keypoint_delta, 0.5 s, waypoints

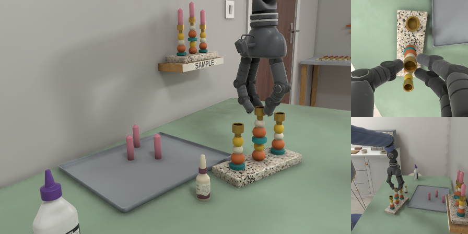R 196 178 710, 0 100 0, -55 0 83, 21, tips 0 -22 177, 15 22 178, -15 21 178. Base. Camera 343, -1 27 96, 100 4 0

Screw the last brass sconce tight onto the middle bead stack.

R498500500476500513524500487t500507497i500495498m500494498 B500500500
